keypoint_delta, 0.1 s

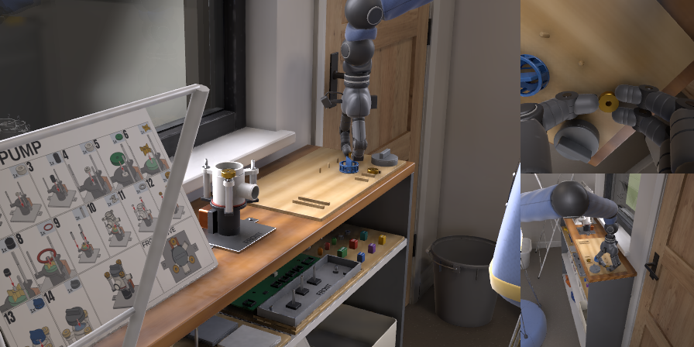R 230 556 1798, 1 100 0, -5 0 100, 16, tips 0 -21 158, 15 18 160, -15 17 159. Camera 1427, 0 32 95, 100 0 0

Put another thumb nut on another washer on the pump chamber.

R500498499499499505500499496t500501500i500498500m500499500
